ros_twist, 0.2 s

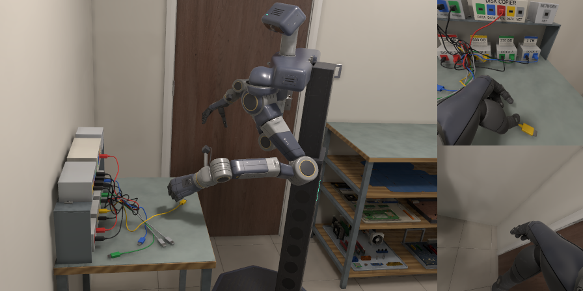R 390 -279 134, 0 0 -100, 100 0 0, 96, tips 15 -12 123, 21 106 124, 4 106 125, -13 107 122, -28 104 102. L 313 385 72, 37 -53 -76, -82 -57 0, 12, tips 15 -28 124, 15 -66 126, 7 -44 74, -10 -40 67, -21 -39 60. Base. Camera -224 1760 834, 26 -90 -36, -95 -30 8

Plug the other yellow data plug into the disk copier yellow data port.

right_twist: {linear: {x: 0.000, y: 0.000, z: 0.000}, angular: {x: 0.00, y: 0.00, z: 0.00}}
right_gripper: {position: 0.096}
right_thumb: {thumb_x: 0.000, thumb_y: 0.000, thumb_z: 0.000}
right_index: {index_x: 0.000, index_y: 0.000, index_z: 0.000}
right_middle: {middle_x: 0.000, middle_y: 0.000, middle_z: 0.000}
right_ring: {ring_x: 0.000, ring_y: 0.000, ring_z: 0.000}
right_little: {little_x: 0.000, little_y: 0.000, little_z: 0.000}
left_twist: {linear: {x: -0.001, y: -0.009, z: -0.027}, angular: {x: 0.01, y: 0.00, z: -0.70}}
left_gripper: {position: 0.012}
left_thumb: {thumb_x: 0.000, thumb_y: 0.000, thumb_z: 0.000}
left_index: {index_x: 0.000, index_y: 0.000, index_z: 0.000}
left_middle: {middle_x: 0.000, middle_y: 0.000, middle_z: 0.000}
left_ring: {ring_x: 0.000, ring_y: 0.000, ring_z: 0.000}
left_little: {little_x: 0.000, little_y: 0.000, little_z: 0.000}
cmd_vel: {linear: {x: 0.000, y: 0.000}, angular: {z: 0.00}}
